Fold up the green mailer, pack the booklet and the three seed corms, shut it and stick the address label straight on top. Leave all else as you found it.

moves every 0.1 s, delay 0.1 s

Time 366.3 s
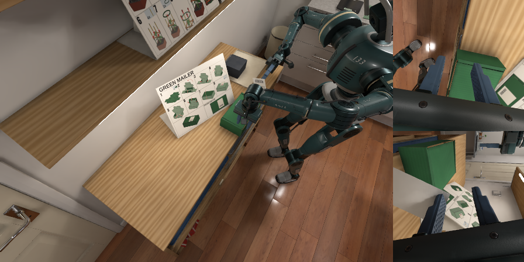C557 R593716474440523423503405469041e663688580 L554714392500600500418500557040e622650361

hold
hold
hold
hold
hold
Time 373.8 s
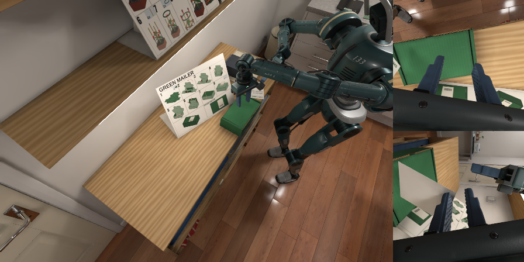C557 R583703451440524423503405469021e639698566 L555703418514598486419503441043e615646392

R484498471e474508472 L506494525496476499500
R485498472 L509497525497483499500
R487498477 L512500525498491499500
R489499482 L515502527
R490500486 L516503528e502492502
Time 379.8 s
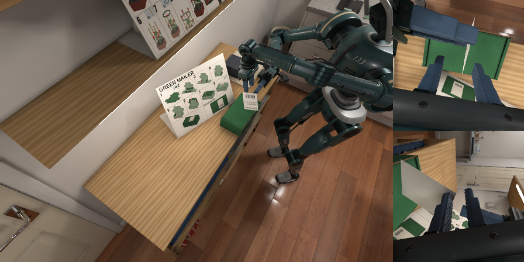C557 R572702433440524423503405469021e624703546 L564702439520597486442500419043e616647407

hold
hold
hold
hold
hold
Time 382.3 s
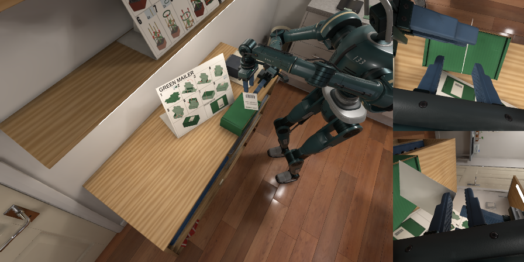C557 R572702433440524423503405469021e624703546 L564702439520597486442500419043e616647407

L505524496
L504521496
L503513497
hold
L500501500
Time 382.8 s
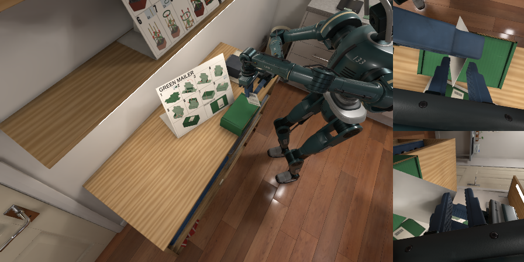C557 R572702433440524423503405469021e624703546 L566711438520597486442500419026e615649401

L500500500500499500484
hold
L500500500500500500500
hold
hold
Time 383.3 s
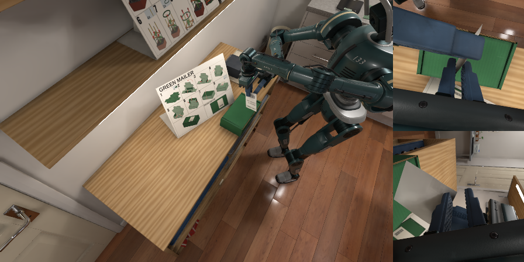C557 R572702433440524423503405469021e624703546 L566711438520597486442500418010e615649401

L500500500500500500490
hold
hold
hold
hold
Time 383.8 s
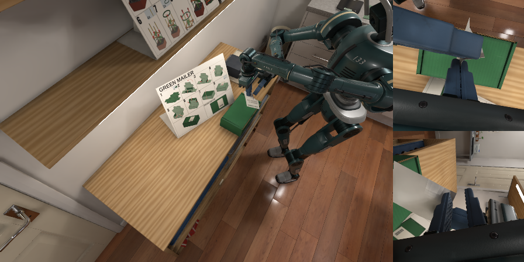C557 R572702433440524423503405469021e624703546 L566712437520597486442500418000e615649401

hold
hold
hold
R500499500
R503497500 L498501502
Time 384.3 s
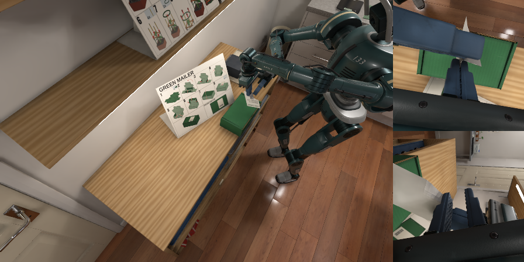C557 R572702433440524423503405469021e624703546 L566712438520597486442500419000e615649401

R507494500 L496502503
R511494503 L496502503
R512495509 L497500502
R516496519 L499498500
R519497526 L501496500
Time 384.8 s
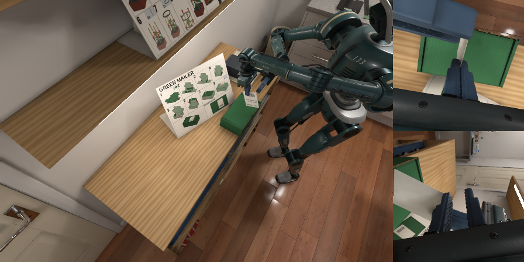C557 R577699435440524423503405469021e625703548 L565712439520597486442500418000e615651404

R514499519
hold
R500500500 L499500499
Re498497501
R500500500
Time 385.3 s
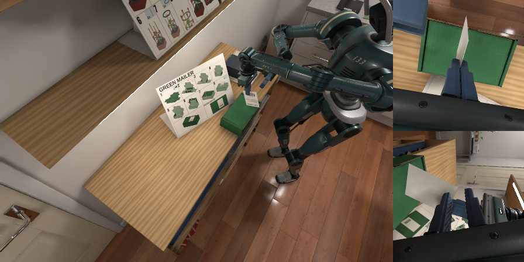C557 R581699442440524423503405469021e630702556 L565711438520597486442500418000e615650404

hold
hold
hold
R507502515503499498500 L501500498503513506500e501484481
R513505529507498496500 L502499496506526512500
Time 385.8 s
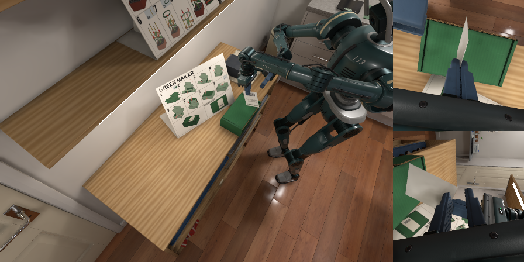C557 R582699442441524423503405468021e630701556 L565711439519597486441500419000e615650404

R510505528514496492500 L504498495507529513500
R503505517520494487500 L503499497506526511500
R497504512525492483500 L501500497506524510500
R497505511529491481500 L501499496506526511500e507489469
R500505512533489479500 L502499496507528512500e509491466
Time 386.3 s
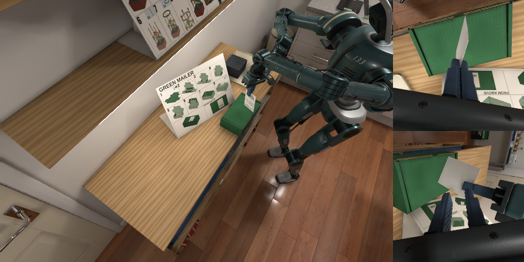C557 R584702453456558432489421440021e628682564 L566711437493600494411491456000e617641386

R500506513536488476500 L502499496508531513500e510495463
R500506513539487474500 L502500495508533514500
R500506514540487474500 L502499495508534515500
R500506514541486474500 L503499495508534515500
R499507514540486474500e474474430 L502498496509534515500e515514460
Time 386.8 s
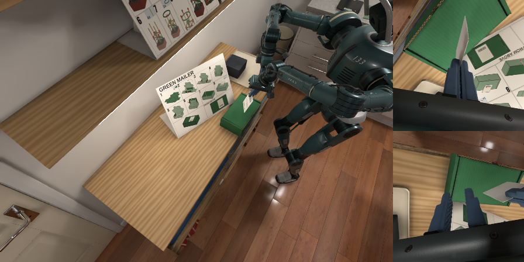C557 R584705461502598482487482403021e609665543 L567710435471594519405469509000e623640366

R498508514539486476500e483468429 L502499495509534515500
R496507512533484481500e491471434 L502500495508534516500
R494507508524481486500e497480444 L502501496508532516500
R491508504512477492500e501484463 L501507497510523519500
R488509500499474497500e504480483 L500516497514510522500
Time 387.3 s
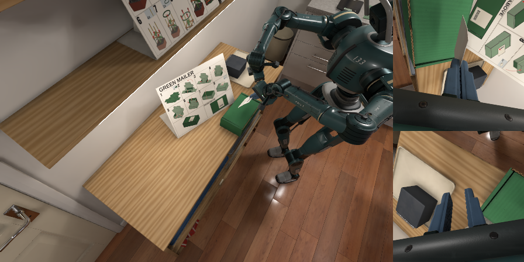C557 R582708466531585542521537409021e602652510 L568710432467580551437441551000e630650347

R488509497491474500500e504482499 L500520498515500521500
R490507495487478502500 L501518500514495516500
R491506495485482503500 L501516501512493513500
R491505494484484503500 L500515501512493513500e523570488
R490506492482481503500 L499512498509493511500
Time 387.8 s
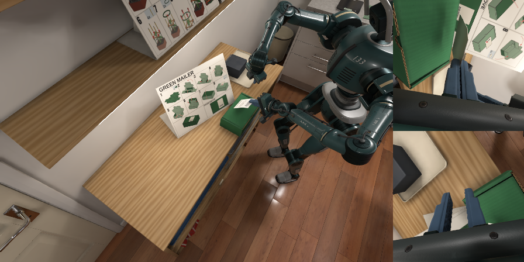C557 R576712464514593534555522419021e603646510 L569720432445552565459415533000e638668337

R486509489476475505500 L499507496
R481511484475474505500
R476511478482481504500 L499500501500500501500
R473511469491490502500
R471511463496496501500
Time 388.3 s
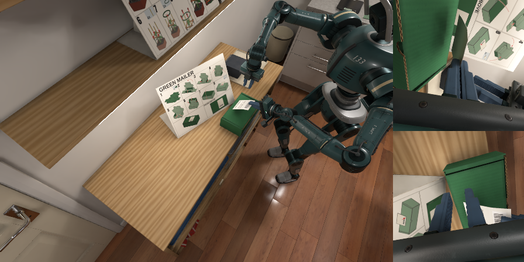C557 R567717456500600502580501441021e603651521 L569722432438543565464410526000e645684335

R476510469
R488506484
R497501496
hold
hold
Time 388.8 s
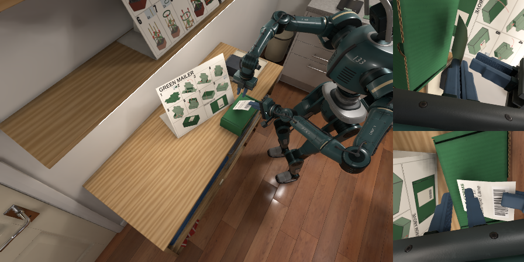C557 R559720446500600500582500442021e601656508 L569722432438543565464410526000e645685335

R499505494 L497507503
R497510488 L495514505
R496515483 L497516503
R495517483 L500513500
R497519487 L502513499
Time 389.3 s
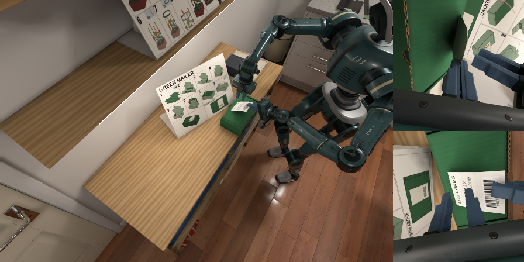C557 R558724441500600500582500442021e601659503 L568727433438543565464410526000e644688337

R498520492 L503514498
R499520496 L503514498
R500519498 L502512497
R500517499 L501508498
R500515500
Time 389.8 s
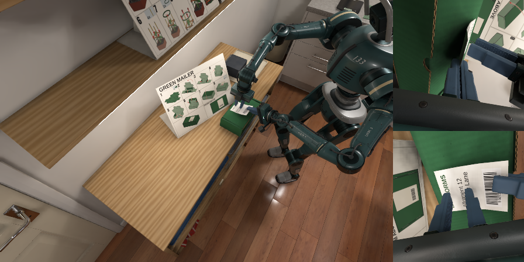C557 R557734437500600500581500442021e601665497 L569734432438543565464410526000e646692337

R500511500 L500501500
R500507500
R500507500
L500498501501500500510
L500497501
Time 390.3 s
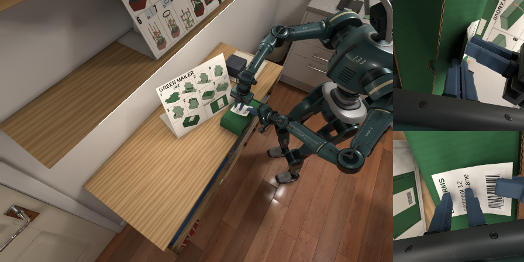C557 R558738437500600499582500442021e601667497 L569735432438544565464411526001e646693337

L500498500
L501498499
L502499497
L504500496
L507500494
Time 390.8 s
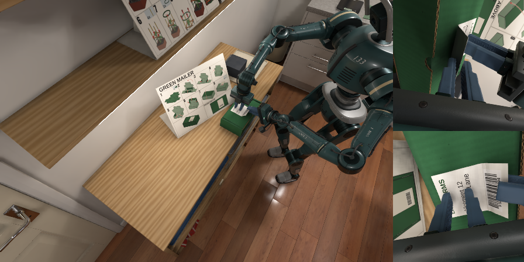C557 R558738437500600500581500442020e601668497 L570733431438543566464410525010e646692337

L509500493
L510499492500500500503
L512498492
L512497491
L507498494
